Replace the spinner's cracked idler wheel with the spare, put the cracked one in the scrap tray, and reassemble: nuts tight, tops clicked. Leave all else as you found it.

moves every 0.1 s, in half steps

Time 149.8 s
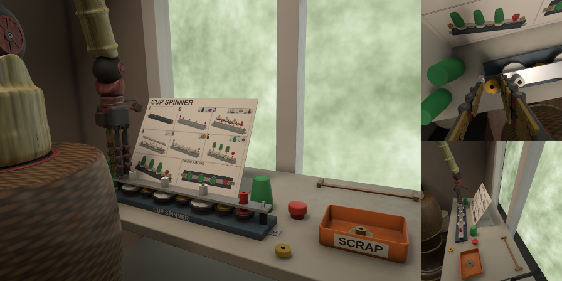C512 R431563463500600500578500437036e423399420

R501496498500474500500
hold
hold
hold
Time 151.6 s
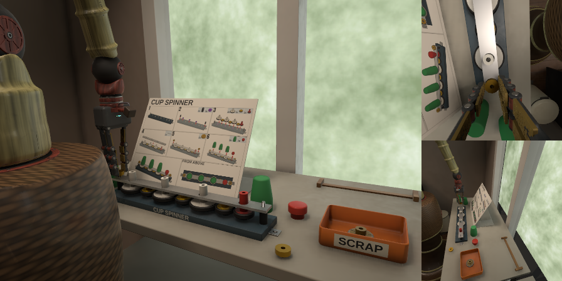C512 R431563463500600500432500427027e423399420

R501498496500620500500
R501498496500620500500
R501498496500620500500
R501498496500620500500
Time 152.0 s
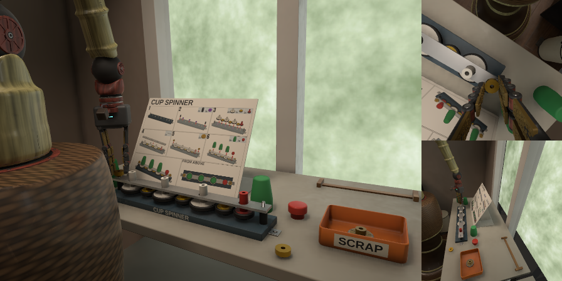C512 R431563463500600500400500508027e422399420

R501498496500620500500
R501498496500618500500
R499498498500618500500
R499498498500620500500
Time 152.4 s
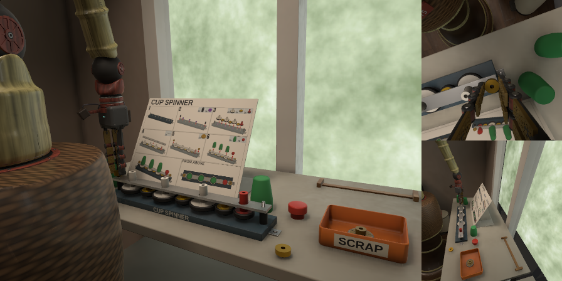C512 R431563463501600500443501582027e422399420

R499498498500620500500
R501498498499620502500
R501498498501620502500
R501498498500618500500
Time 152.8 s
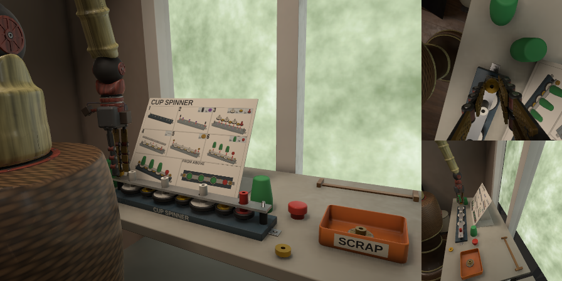C512 R431563462499600500529501596027e423399420

R500498500500618500500
R500498500500620500500
R500498500500612500510
R500498500500570500509
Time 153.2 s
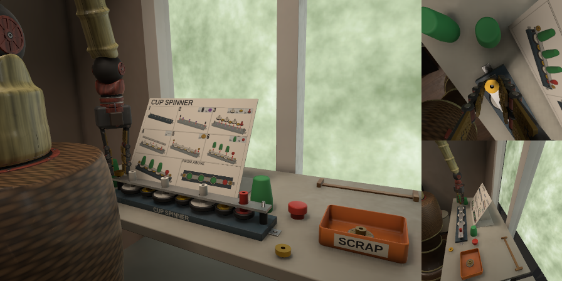C512 R431563462500600499592501539027e423399420

hold
hold
hold
hold
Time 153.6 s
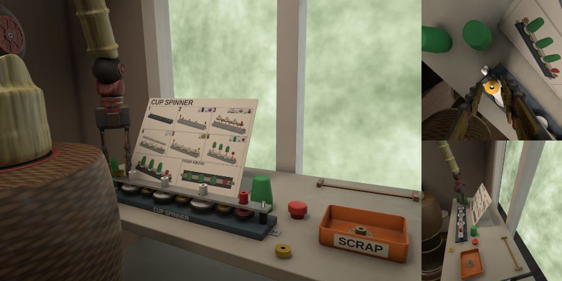C512 R430563463500600499596501529036e423399421

R501496496502492501500
R501496496502452501500
R502496499500406500500
R502498499501384498500
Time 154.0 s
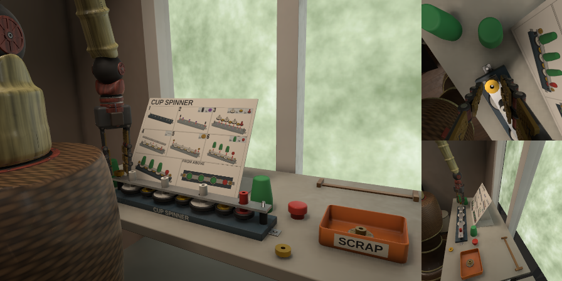C512 R431563462500600500579501561036e423399420

R501498498500382500500
R499498496500382500500
R501496498500380500500
R501496498500380500500
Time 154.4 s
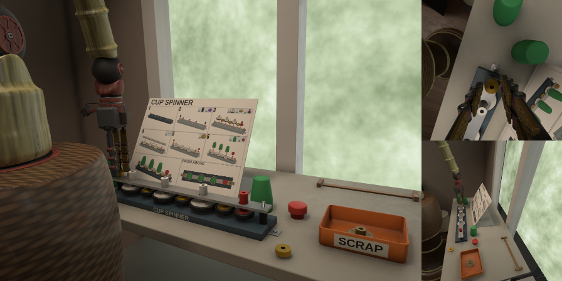C512 R431563462500600500502500600036e422399420

R502496499500382500500
R501498496500382500500
R501498496500380500500
R501498498500380500500
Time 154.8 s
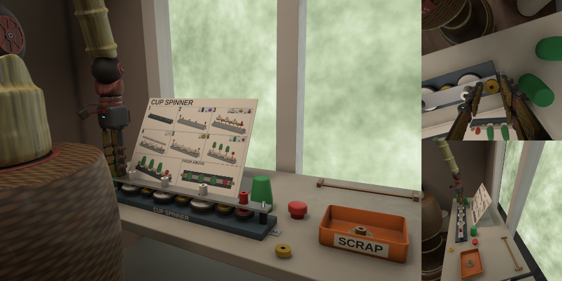C512 R431563462501600500424501565036e422399420

R502496499500380500500
R502496499500382500500
R501498498500382500500e500504500
R501498498500380500500
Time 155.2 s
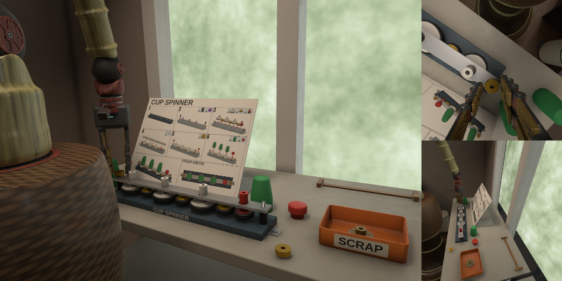C512 R431563463501600500402501481036e422399420

R501496498500380500500
R501496498500382500500
R501498496500382500500
R501498498500380500500
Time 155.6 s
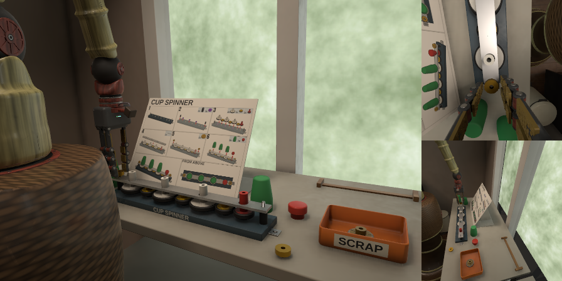C512 R431563462500600500453500412036e422399420

R502496499500380500500
R501498498500382500500
R501498498502382501500
R501498498502380501500
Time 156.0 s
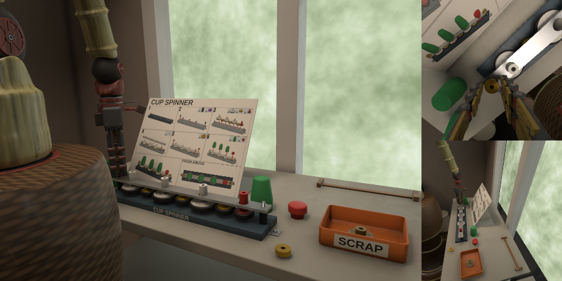C512 R431563463500600500539500408036e423399420

R501496496500388500488
R501496496500430500500
hold
R501498498500496500500
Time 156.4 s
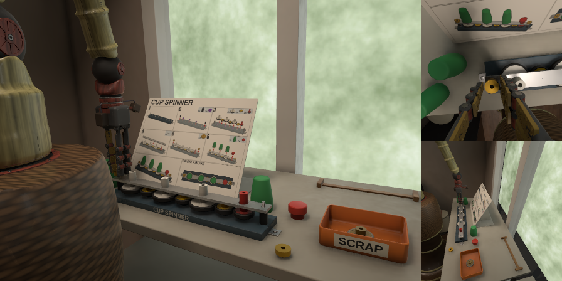C512 R431563462500600500581500441031e423399420

hold
hold
hold
R503498497500502500495
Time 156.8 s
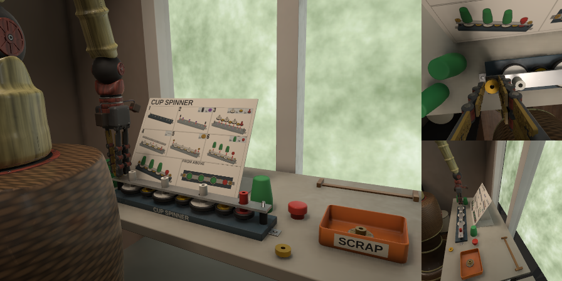C512 R430563463500600500581500441028e423399420

hold
R503498497500500500500
hold
hold
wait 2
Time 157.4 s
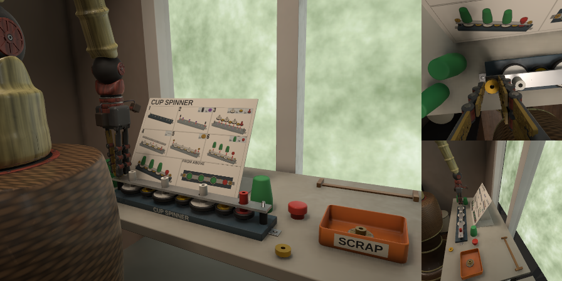C512 R430563463500600500581500441027e423399420

R502498499500550500500
R502498499500600500500
R503498497500618500500
R501498496500620500500
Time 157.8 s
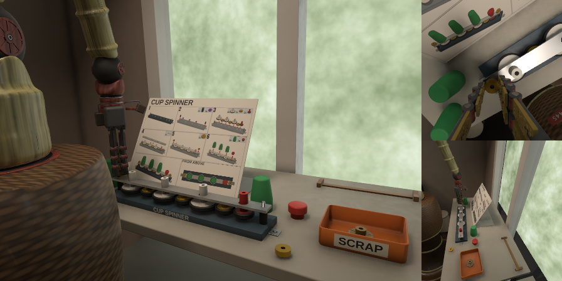C512 R431563463500600500536500407027e423399420

R501498496500622500500
R501498496500620500500
R501498496500618500500
R501498496500620500500
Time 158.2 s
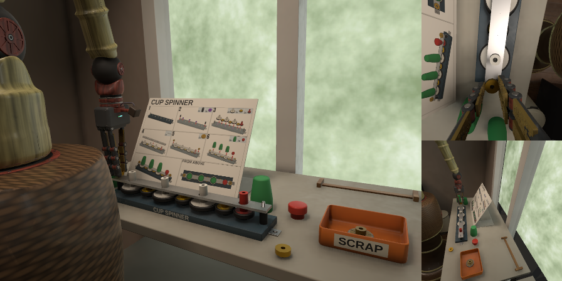C512 R431563463500600500450501414027e423399420

R501498496500620500500
R501498496499620502500
R501498498499620502500
R501498498500620500500
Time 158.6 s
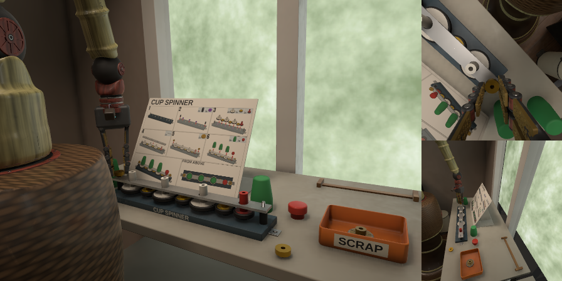C512 R431563463500600500401500486027e423399420

R499498498500618500500
R501498498500618500500
R501498498500620500500
R501498498500620500500
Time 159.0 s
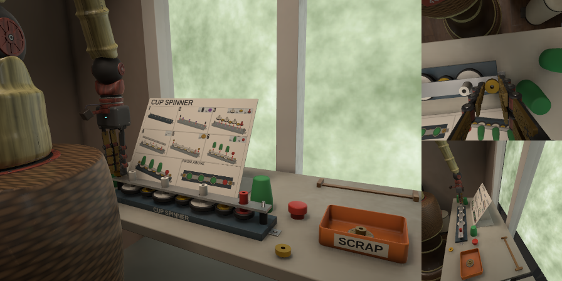C512 R431563462500600499427501568027e423399420

R501498498502620501500
R501498498502620501500
R501498498500620500500
R500498500500618500500
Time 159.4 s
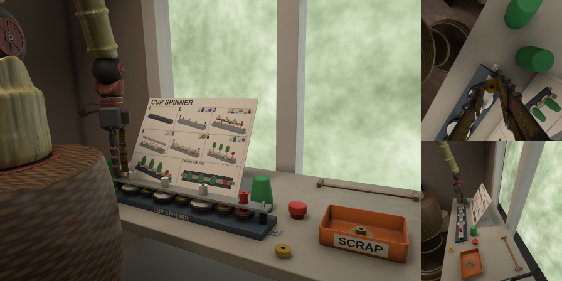C512 R431563462500600499507501600027e423399420

R500498500500618500500
R500498500500620500500
R501498498500620500500
R502498499500612500510
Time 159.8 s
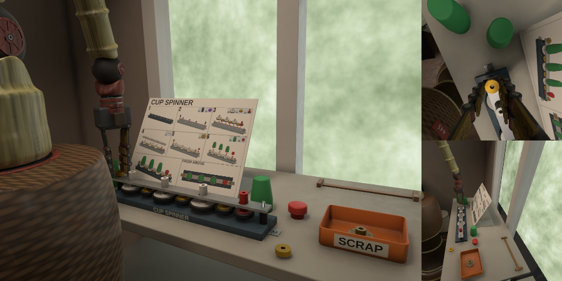C512 R431563462500600499582501557027e423399421

R502498499500570500509
hold
hold
R502498499502500501500
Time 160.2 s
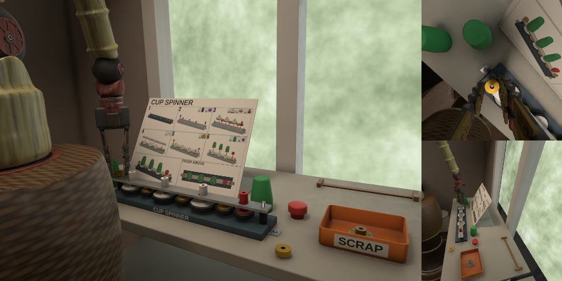C512 R431563462500600499596501529028e423400421

hold
hold
hold
R499496498500492500500
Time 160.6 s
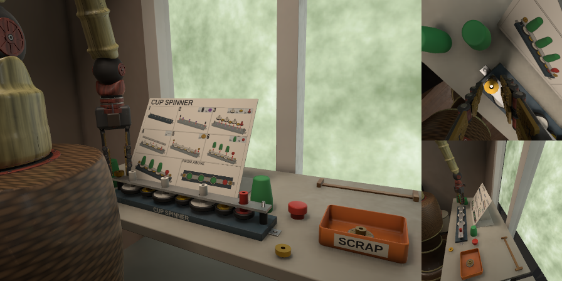C512 R431564463499600500596500529036e423399420

R501496498500450500500
R501496498500406500500
R501498496500384500500
R501498496500380500500
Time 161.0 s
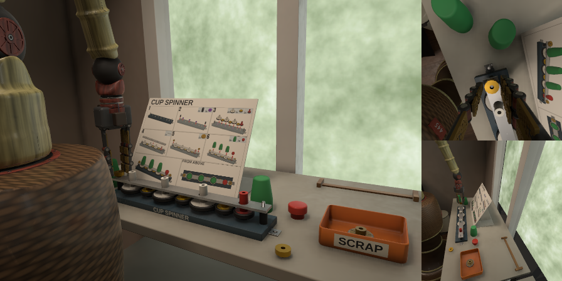C512 R431563462500600500564501577036e423400420

R502496499500382500500
R502496499500382500500
R501498498502380501500
R501498498502380501500
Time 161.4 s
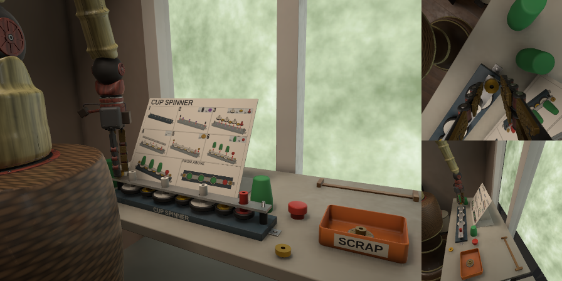C512 R431563463500600500480500598036e423400420

R501496498500382500500
R501496496500382500500
R501498498500380500500
R501498498500380500500
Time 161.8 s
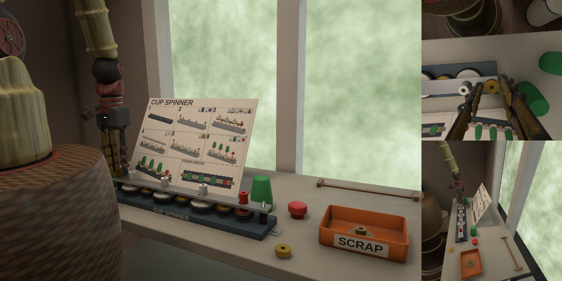C512 R431563463500600500411500546036e423399420

R501498498500382500500
R501496496500382500500
R501496496500380500500
R502496499502380501500
